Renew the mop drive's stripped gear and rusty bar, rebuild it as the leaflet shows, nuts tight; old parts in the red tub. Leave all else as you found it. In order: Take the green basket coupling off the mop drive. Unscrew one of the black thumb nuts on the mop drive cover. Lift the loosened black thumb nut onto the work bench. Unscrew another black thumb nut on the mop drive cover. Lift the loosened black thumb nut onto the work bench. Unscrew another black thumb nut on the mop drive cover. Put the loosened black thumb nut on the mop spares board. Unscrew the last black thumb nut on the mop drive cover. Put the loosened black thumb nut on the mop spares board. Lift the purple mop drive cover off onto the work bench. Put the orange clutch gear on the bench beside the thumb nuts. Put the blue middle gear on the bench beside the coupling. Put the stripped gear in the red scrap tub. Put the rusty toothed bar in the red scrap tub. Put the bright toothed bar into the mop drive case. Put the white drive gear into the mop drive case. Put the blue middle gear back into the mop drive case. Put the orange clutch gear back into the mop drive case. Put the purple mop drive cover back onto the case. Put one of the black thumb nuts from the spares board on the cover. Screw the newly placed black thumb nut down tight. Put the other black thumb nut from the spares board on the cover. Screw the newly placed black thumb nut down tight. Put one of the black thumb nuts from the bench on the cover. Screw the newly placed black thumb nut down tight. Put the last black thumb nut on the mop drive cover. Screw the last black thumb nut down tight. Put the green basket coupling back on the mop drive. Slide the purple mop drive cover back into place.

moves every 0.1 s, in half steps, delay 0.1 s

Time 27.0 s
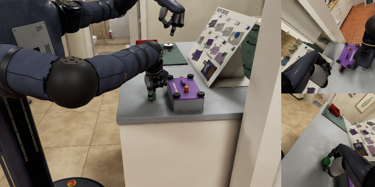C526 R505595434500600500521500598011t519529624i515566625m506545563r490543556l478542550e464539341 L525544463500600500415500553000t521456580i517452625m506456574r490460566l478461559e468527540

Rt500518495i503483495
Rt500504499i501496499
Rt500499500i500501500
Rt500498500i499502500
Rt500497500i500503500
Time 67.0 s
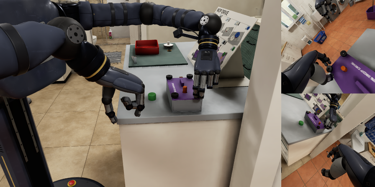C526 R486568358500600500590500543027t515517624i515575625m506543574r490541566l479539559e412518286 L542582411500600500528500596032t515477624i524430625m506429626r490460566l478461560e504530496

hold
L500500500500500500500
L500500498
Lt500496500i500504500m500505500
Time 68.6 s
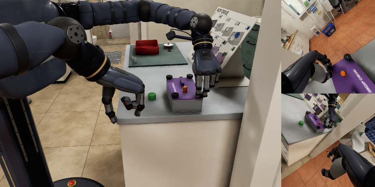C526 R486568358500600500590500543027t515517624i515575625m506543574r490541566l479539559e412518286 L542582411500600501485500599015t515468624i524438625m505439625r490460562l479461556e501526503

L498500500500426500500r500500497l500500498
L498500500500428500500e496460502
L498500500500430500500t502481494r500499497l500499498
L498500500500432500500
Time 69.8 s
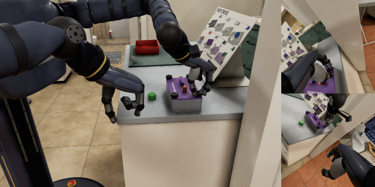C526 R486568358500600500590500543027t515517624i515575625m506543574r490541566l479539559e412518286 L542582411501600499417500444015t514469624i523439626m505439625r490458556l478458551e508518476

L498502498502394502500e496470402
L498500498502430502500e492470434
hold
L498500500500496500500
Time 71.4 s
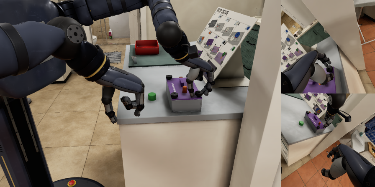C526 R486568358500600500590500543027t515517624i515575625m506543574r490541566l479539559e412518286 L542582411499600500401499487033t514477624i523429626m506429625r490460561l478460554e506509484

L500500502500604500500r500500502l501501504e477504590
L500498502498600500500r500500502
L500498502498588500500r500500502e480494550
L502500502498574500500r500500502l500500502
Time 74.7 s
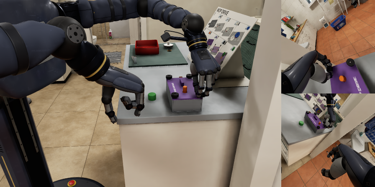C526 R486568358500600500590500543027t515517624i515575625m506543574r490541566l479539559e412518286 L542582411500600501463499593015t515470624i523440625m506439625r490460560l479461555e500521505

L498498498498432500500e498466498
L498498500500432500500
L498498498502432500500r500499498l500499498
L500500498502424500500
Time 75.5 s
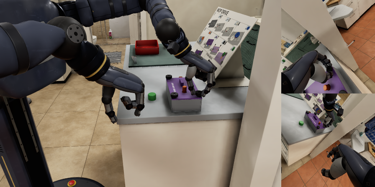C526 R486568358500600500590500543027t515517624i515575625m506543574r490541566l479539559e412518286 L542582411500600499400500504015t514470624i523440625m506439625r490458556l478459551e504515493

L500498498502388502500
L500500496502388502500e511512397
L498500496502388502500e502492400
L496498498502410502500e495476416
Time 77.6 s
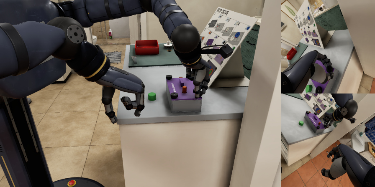C526 R486568358500600500590500543027t515517624i515575625m506543574r490541566l479539559e412518286 L542581410500600500432500427024t516473624i524435626m506435626r490457556l478458551e507511470

L498500502498612500500r500502507l501502506
L498500502500612502500l500500504
L498500502500612500500m500500499l500500502e478502602
L500500500498606500500r500500502l500500502
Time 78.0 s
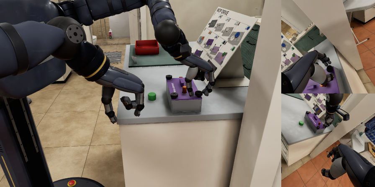C526 R486568358500600500590500543027t515517624i515575625m506543574r490541566l479539559e412518286 L541581411499600501400499503033t515477624i524429626m506429626r490459562l478460556e504509491

L500500502498598500500r500500502e478500568
L500500502498586500500r500500502
L502498502498572500500r500500502l501500501
L502500500498564502500l501500501
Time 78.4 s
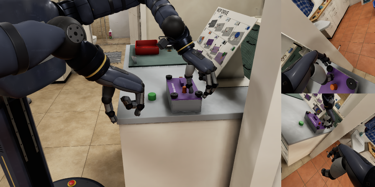C526 R486568358500600500590500543027t515517624i515575625m506543574r490541566l479539559e412517286 L541581411500600501426500568033t515477624i524429626m506429625r490459564l478460558e500510502

L502500500498562500500
L502500500498562500500l500501501e503542510
L502500500500564500500e506568505
L502502502500564500500e510578495
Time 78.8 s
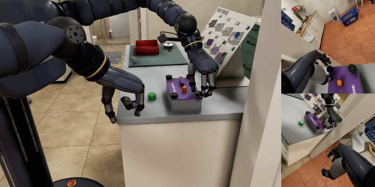C526 R486568358500600500590500543027t515517624i515575625m506543574r490541566l479539559e412518286 L541581411500600500465500594033t515477624i524429626m506429625r490459566l479461559e501519504

Re500500500 L502502502500574500500e512580477
L500500500500590500500e518576450
L500502500500588500500
L500500498500560500500
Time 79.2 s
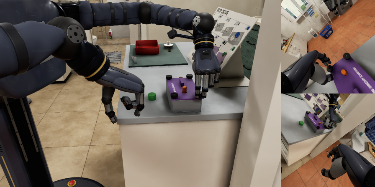C526 R486568358500600500590500543027t515517624i515575625m506543574r490541566l479539559e412518286 L542581411500600500525500597033t515477624i524429626m506429625r490459566l478461559e504533495

L500498498500532500500
hold
hold
hold
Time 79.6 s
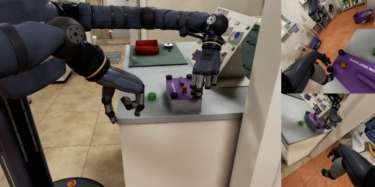C526 R486568358500600500590500543027t515517624i515575625m506543574r490541566l479539559e412518286 L542581411499600500545501589033t515477624i524429626m506429625r490459566l478461559e506534491

L500500500
hold
Lt500497500i500504499m500502500
Lt500495500i500507499m500504500
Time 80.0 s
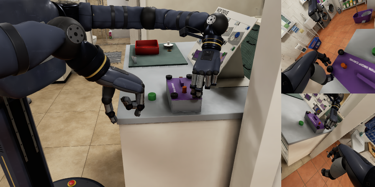C526 R486568358500600500590500543027t515517624i515575625m506543574r490541566l479539559e412518286 L542581411500600500545500589032t515477624i524430626m506430625r490459566l478461559e505534491

Li500506500m500504500
Lt499496500i500504500m500504500
Lt499496500i500504500m500504500
L500500500500498500500t500496500i500505500m500504500
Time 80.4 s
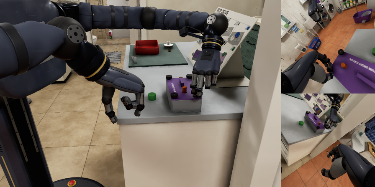C526 R486568358500600500590500543027t515517624i515575625m506543574r490541566l479539559e412518286 L542581411500600500545500589021t515471624i524437625m506435625r490459566l478461559e505534491

Lt500501500i500505500m500504500
Lt500501500i499500500m500504500
L500500500500496500500t500497499i499502499m500501500
L500500502500462498500t501487497i499505498m500503498r500500499l501500499
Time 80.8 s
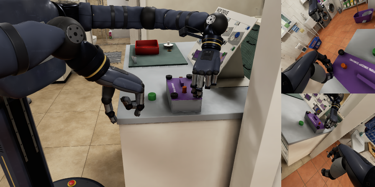C526 R486568358500600500590500543027t515517624i515575625m506543574r490541566l479539559e412518286 L542581411500600500543500590019t515472625i524438626m506438625r490459566l478461559e505534491

L500500502502420498500t501482495i499508497m500504497r500500497l501500497e479484566
L498500502500410500500i499508498m500505498e479470562
L498500500498418500500t503485495i499509497m499507497r500500497
L498500498498422500500t504483494i498510497m499510496r500500497l501499497
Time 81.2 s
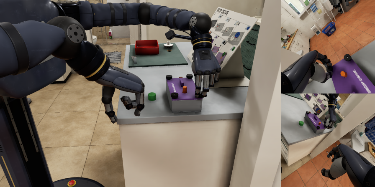C526 R486567358500600500590500543027t515517624i515575625m506543574r490541566l479539559e412517286 L542581411500600501491499600016t513468624i524439625m507436625r490460563l479461557e502531501

L498498498500424500500t505482494i498510497m499511496e492472519
L498498500500428500500m500510496r500500497e498464502
L498498500500428500500r500499497l500500498
L498498500500424500500l500500498
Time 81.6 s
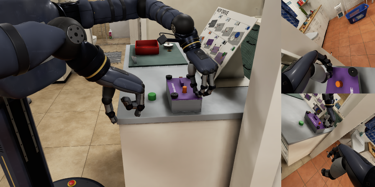C526 R486568358500600500590500543027t515517624i515575625m506543574r490541566l479539559e412518286 L541581411500600500439500579015t514468624i524440625m506437625r490460560l479460554e500524506

L500500498500416500500
L500500498502408500500t504481494r500499498l500499499
L500500498502400500500
L500500498500392500500e527496413
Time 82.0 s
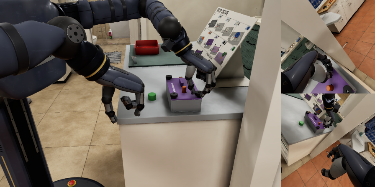C526 R486568358500600500590500543027t515517624i515575625m506543574r490541566l479539559e412518286 L541581411500600500401500516015t514469624i524440625m506438625r490458557l479459552e505523495

L500500498502390500500r499499499l500499499
L500500498502388500500
L498500498502388502500e511488393
L498500498502404502500e502454405
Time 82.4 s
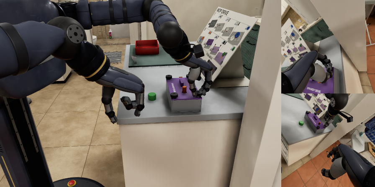C526 R486568358500600500590500543027t515517624i515575625m506543574r490541566l479539559e412517286 L542581411500600499422500437015t514468624i524440625m506437625r490457556l478458551e509522474

L498498498502446502500
L498498498502482502500
L498500500500496502500t505485495i498508497m499507497r500499499
Lt504487496i498507497
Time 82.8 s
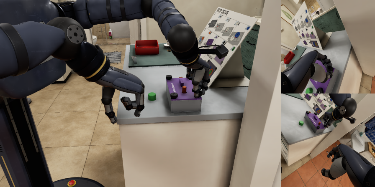C526 R486568358500600500590500543027t515517624i515575625m506543574r490541566l479539559e412518286 L541581410500600500440500420015t515469624i524440625m506437625r490457556l478458551e508519467

hold
Lm500506498
Lt503488497i499507498m500505498
L500498500t501495499i499503499m500502499e500492496
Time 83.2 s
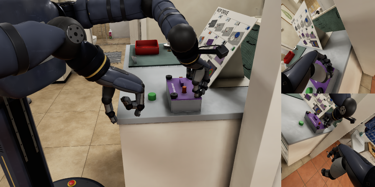C526 R486568358500600500590500543027t515517624i515575625m506543574r490541566l479539559e412518286 L541581410500600500440500420016t515469624i524439625m506437625r490457556l478458551e508519467

Lt500501500i500499500m500500499e498484498
L500500500500502500500t500502500i500498500m500498500
L500500500500508500500t500503500i500497500m500497500e498484502
L500498502500538500500t500504500i500496500m500496500e498476522
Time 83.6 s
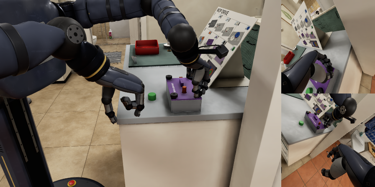C526 R486568358500600500590500543027t515517624i515575625m506543574r490541566l479539559e412518286 L541581410500600500438500422020t515471624i524437625m505435625r490457556l478458551e508516467

L498498502500576500500t500505500i500493500m500494500r500501502l500501501
L496500504500600500500t500504500m500496500r500502506l501502505
L498500504500606500500m501498501r500501504l500501504
L498500502500606500500r500503504l500501503
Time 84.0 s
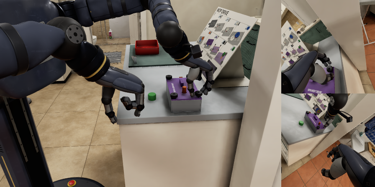C526 R486568358500600500590500543027t515517624i515575625m506543574r490541566l479539559e412518286 L541581411500600501402500479031t515476624i524430625m506430625r490459560l478460555e507513483

L498500500498606500500t500501500m501500500r500502504l500500502
L500498500498600500500e475506584
L500498502498594500500l501500502
L500500502498586500500r500500502
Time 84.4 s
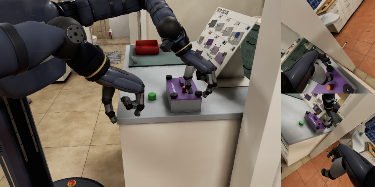C526 R486568358500600500590500543027t515517624i515575625m506543574r490541566l479539559e412518286 L541581411500600501411499545032t515477624i524430625m507430625r490461564l478460556e503514497

L500500502498576500500l500500502
L502500500498570500500r500499501l500500502
L504498500498568500500r500499501
L502498500500568500500
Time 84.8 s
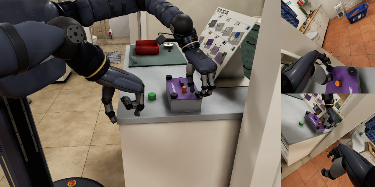C526 R486568358500600500590500543027t515517624i515575625m506543574r490541566l479539559e412518286 L541581411500600500455500589032t515477624i524430625m507430625r490460566l478460559e500518505

L500500500500568500500l501501501e507556493
Re500500500 L500500500500572500500e510574481
L502502502500584500500e515568461
L500502500500592500500
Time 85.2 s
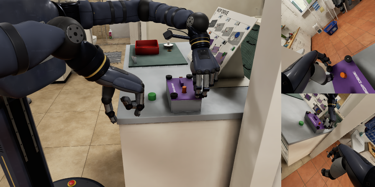C526 R486568358500600500590500543027t515517624i515575625m506543574r490541566l479539559e412518286 L541581411500600500511500599032t515477624i524430625m507430625r490460566l479461560e503531500

L500500498500570500500
L500498498500540500500
L498500502500518500500
hold
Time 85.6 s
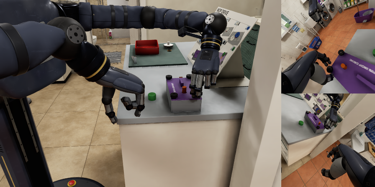C526 R486568358500600500590500543027t515517624i515575625m506543574r490541566l479539559e412518286 L541581411500600500545500589032t515477624i524430625m507430625r490460566l479461560e505534492

hold
hold
hold
hold
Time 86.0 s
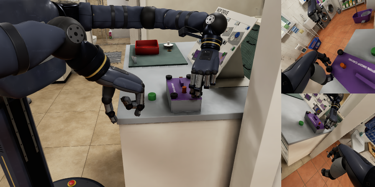C526 R486568358500600500590500543027t515517624i515575625m506543574r490541566l479539559e412518286 L541581411500600500545500589032t515477624i524430625m507430625r490460566l479461560e505534492

Lt500495500i500505500m500504500
L500500500500498500500
Li500505500m500504500
Lt500496500i500505500m500504500
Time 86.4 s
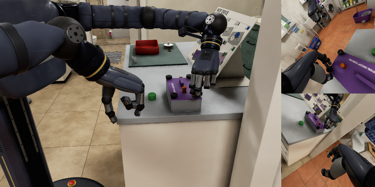C526 R486568358500600500590500543027t515517624i515575625m506543574r490541566l479539559e412518286 L541581411500600500545500590023t515472624i524435625m507434625r490460566l479461560e505533492

L500500500500498500500t500496500i500505500m500504500
Lt500496500i500505500m500504500
Lt500501500i500505500m500499500
L500500502500492500500
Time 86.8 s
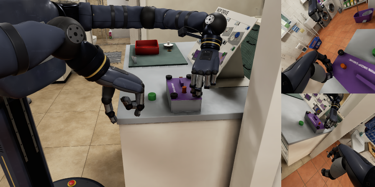C526 R486568358500600500590500543027t515517624i515575625m506543574r490541566l479539559e412518286 L541581411500600500544500590018t515470625i524439626m507436626r490460566l479461560e505534492

L500500502502454500500t501492498i499503499m499504499r500500499l500500499
L500500502502416500500t501485496i498506497m499508497r500500497l500500497e478474568
L498500502498410500500t502482495i498507497m499509497l501500497
L498498502498418500500t502483495i498509497m500509497r500500497
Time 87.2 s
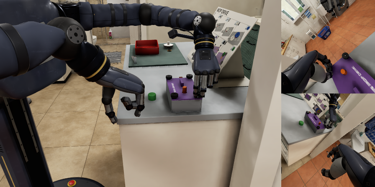C526 R486568358500600500590500543027t515517624i515575625m506543574r490541566l479539559e412518286 L541581411500600501495499600015t514468624i524441625m506436625r490460564l479461557e502530502

L498498500500422500500t503482494i498510497m500510496r500500497l501499497e488466527
L500498498500426498500m500511496
L500498498500428498500r500500497e498466502
L498498500500428500500r500500497l500500498
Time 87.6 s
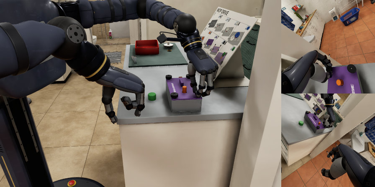C526 R486568358500600500590500543027t515517624i515575625m506543574r490541566l479539559e412518286 L541581411500600500442500582014t514468624i524441625m506436625r490460561l479460555e500523506

L498500500500422500500
L500500500500414500500t504482494r500499497l500500498
L500500498500408500500e523494442
L500500498500398500500
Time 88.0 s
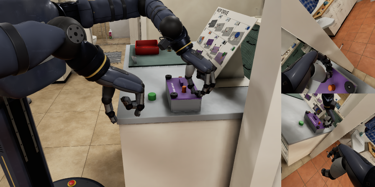C526 R486568358500600500590500543027t515517624i515575625m506543574r490541566l479539559e412517286 L541581411500600500405500531014t514468624i524441625m506436625r490459557l479460552e503521498

L500500498500390500500r500499499l500499499e527494409
L500500498502388500500
L498498498502390502500
L496500498502390502500r499499499l500499499e509494397
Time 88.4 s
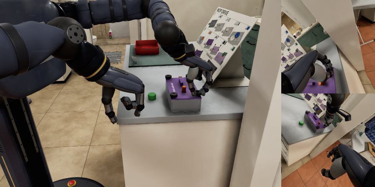C526 R486568358500600500590500543027t515517624i515575625m506543574r490541566l479539559e412518286 L541581411500600499413500451015t515468624i524441625m506436625r490459557l478459551e508522478

L498498500502410502500e501464416
L498494498502454502500e496464456
L498490500e497474484
L498486500e498480494
